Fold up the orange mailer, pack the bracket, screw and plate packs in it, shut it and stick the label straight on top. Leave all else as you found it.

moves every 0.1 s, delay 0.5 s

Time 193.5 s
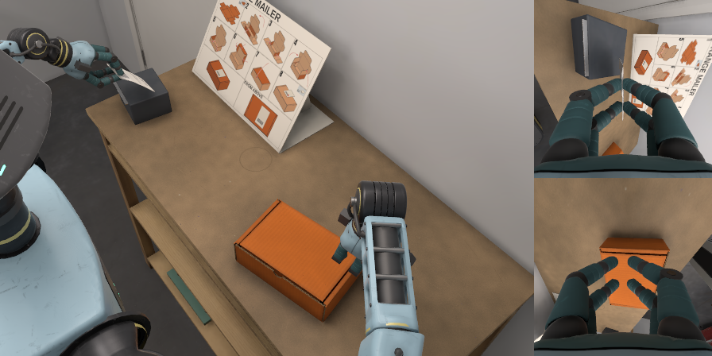C551 R541717379498598519438514423011t518486631i519514631m481513631r481487631e532665292 L412709499552574544553432551000t519505631i519493630m481494630r481506630e333658417

L547495448496499504500
L550497450498504502500m500510496r500490495
L553498453499507501500
L556499454499508500500
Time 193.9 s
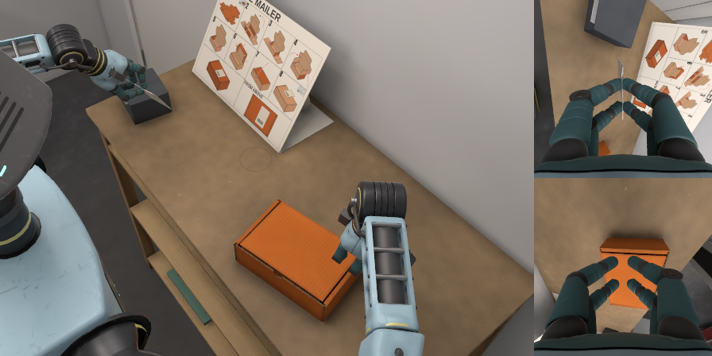C551 R542717379498598519438514423011t518486631i519514631m481513631r481487631e532665292 L426706483535583543549445567000t519505631i519493630m481494630r481506630e340654427

L556500451499508500500
Re500500501 L554500446499508499500e563489527
L551499441500508499500e567487522
L546499438500508499500
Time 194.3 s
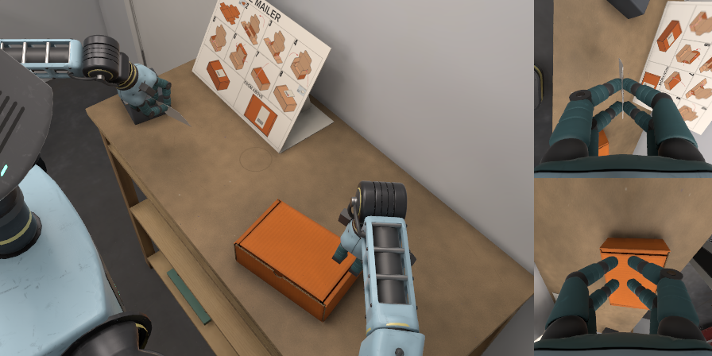C551 R541717379498598519438514423011t518486631i519514631m481513631r481487631e532665292 L445704465530586541551450569000t519505631i519493630m481494630r481506630e352651439

L542499435501507499500
L538501436502505498500
L534504438504501496500
L536506442506498494500
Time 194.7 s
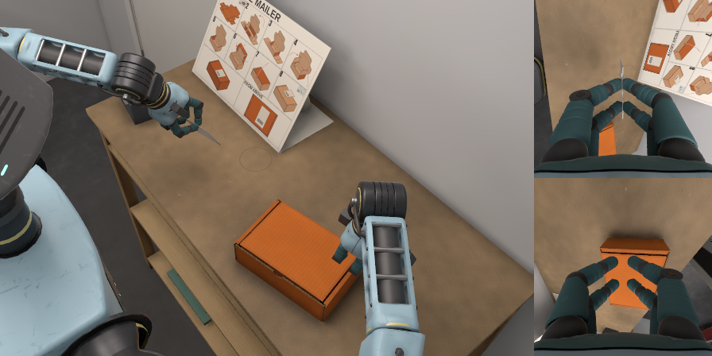C551 R542717379498598519438514423011t518486631i519514631m481513631r481487631e532665292 L464704448533587537557450565000t519505631i519493630m481494630r481506630e372648449

L542507447507496492500e583504481
L549507450507495492500e585506470
L553507451507495492500e581508462
L554507452507495492500e574512456
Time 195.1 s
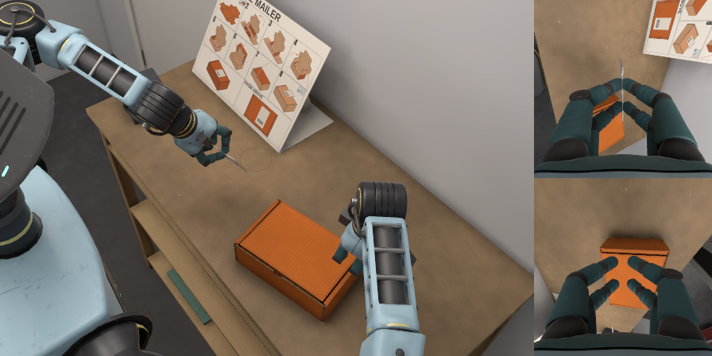C551 R542717379498598519438514423011t518486631i519514631m481513631r481487631e532665292 L476704430536586537560448561000t519505631i519493630m481494630r481506630e397645451

L554507452507496492500e567512450
L554509453508496492500
L553511453508497492500
L543510461506498493500
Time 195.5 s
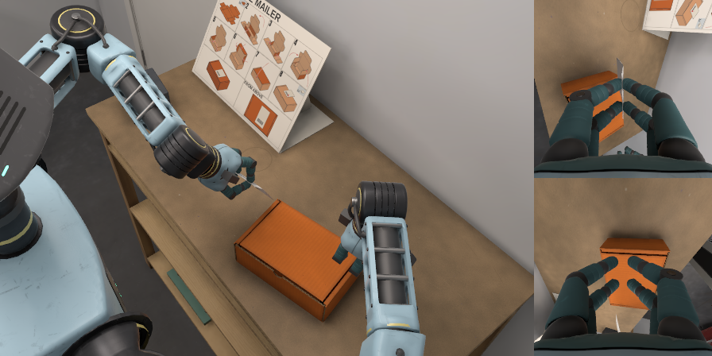C551 R542717379498598519438514423011t518486631i519514631m481513631r481487631e532665292 L491707413540579546553439559000t519505631i519493630m481494630r481506630e425647444

L525507476
L510502490
hold
L499500501500501500500
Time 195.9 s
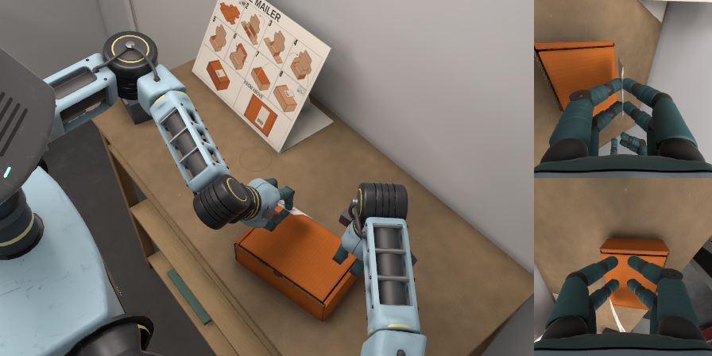C551 R542717378498598519438514423011t518486631i519514631m481513631r481487631e532666292 L510710398543572555545430556000t519505631i519493630m481494630r481506630e446652426

hold
hold
L499507499
L499515499
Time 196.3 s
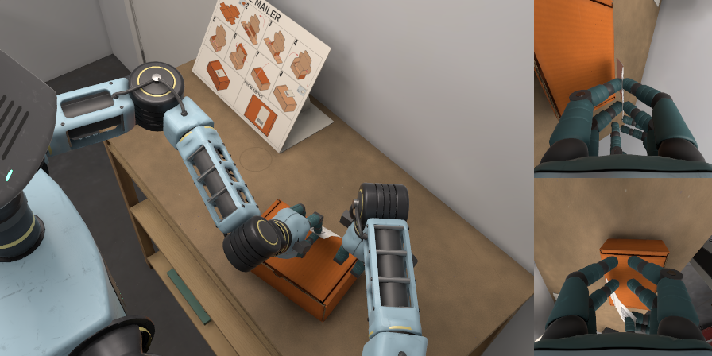C551 R542717378498598519438514423011t518486631i519514631m481513631r481487631e532666292 L519712390546567559541426553000t519505631i519493630m481494630r481506630e451654418

L497520498
L496522497
L493521494501501499500
L491520491502501498500
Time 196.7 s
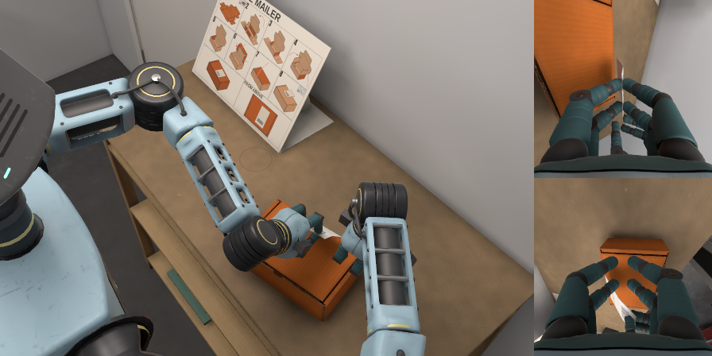C551 R542717378498598519438514423011t518486631i519514631m481513631r481487631e532666292 L519712390546567558541426553000t519505631i519493630m481494630r481506630e452654418

L490519489502501498500
R498500502 L490519489503500497500
R493506510496500499500 L490519490503500497500
R488513520492500499500 L491520491503500497500
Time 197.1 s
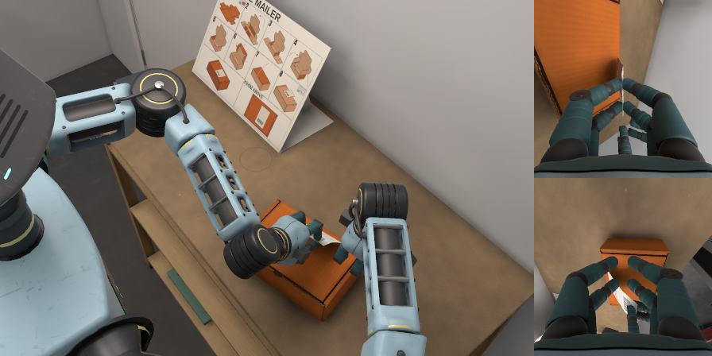C551 R542717378498598519438514423011t518486631i519514631m481513631r481487631e532666292 L519719389546567559541426553000t519505631i519493630m481494630r481506630e452658416

R484519528489500498500 L492521493
R482521532488500498500 L494521495501500499500
R480521532489500498500 L496515497
R479521530491500498500 L497508498
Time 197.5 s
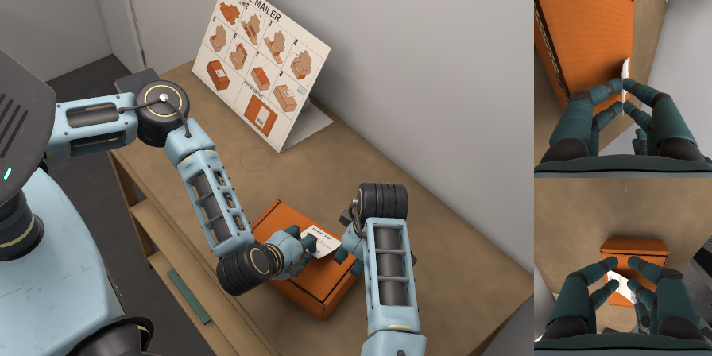C551 R542717379498598519438514423011t518486631i519514631m481513631r481487631e532666293 L516725386548564560539423550000t519505631i519493630m481494630r481506630e453662413

R475520527494500499500
R474520523
R476519518 Lt500493497
R482517513
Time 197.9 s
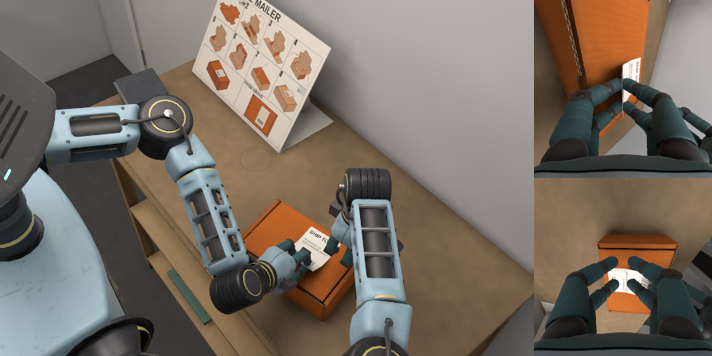C551 R537723387499600507438505422011t518486631i519514631m481513631r481487631e529667309 L514732383549562562538421548000t519505631i519493630m481494630r481506630e454666410

R488516508
R494514503
R497510501
Rt500499500
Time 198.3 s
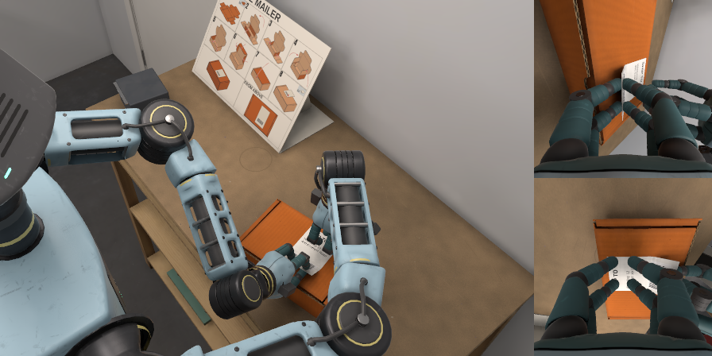C551 R530730396500600500438500421011t518486631i519514631m481513631r481487631e524669320 L514733383549561562538421548000t519505631i519493630m481494630r481506630e454667409

hold
Rt500498501r500498501
Rt500497501
hold
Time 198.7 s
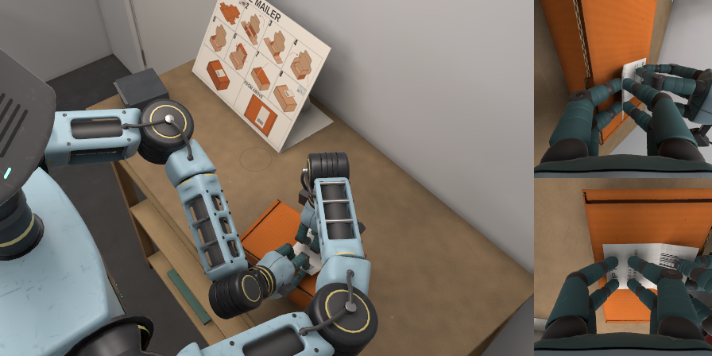C551 R526735398500600500438500421010t518487631i519514631m481514631r481487631e522671323 L514733383549561562538421548000t519505631i519493630m481494630r481506630e454667409

Rr500497501 L499498501t500496499i500506498m500505498r500495498
Rt500496502m500499500 L499496501t500501500i500501500m500501500r500501500
Rr500497502 L500495502t500502500i500498500m500498500r500502500
Rr500496502 L500494503t500504500i500496500m500496500r500504500
Rt500495502 L500495502t500508500i500492500m500492500r500508500
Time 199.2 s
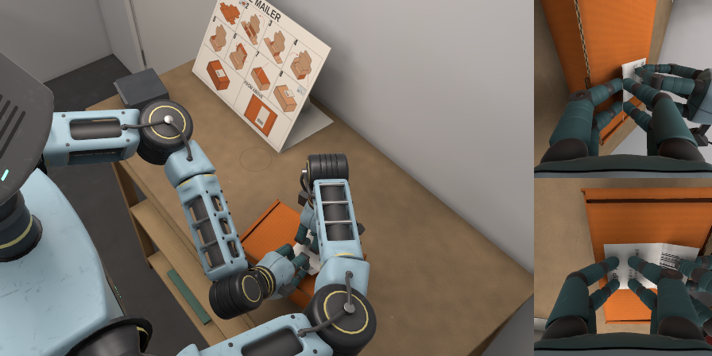C551 R526735398500600500438500421010t519488630i519514631m481515631r481487630e522671323 L514734383549561562538421548000t519505631i519493630m481494630r481506630e454667410

L499496501i500492500m500492500r500507501
Rt500494502r500495502 L498498500i500492500m500493500r500504501
L498499499i500495499m500495499
L497499499i500497499r500501500
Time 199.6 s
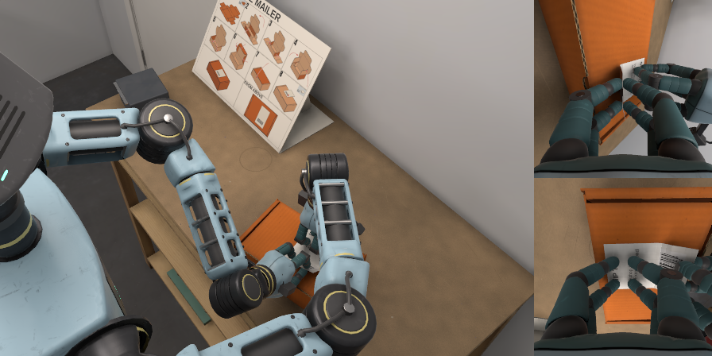C551 R526735398500600500438501421010t519488630i519514631m481514631r481488630e522671323 L514732383549562562538421548001t519508631i519491631m481491631r481508630e454666410

Rt500493502m500499500r500494502 L497499498
L497499498i500501499m500501500
L496499497i500502499m500502500
Rt500492503r500493503 L496499497i500503499m500503500
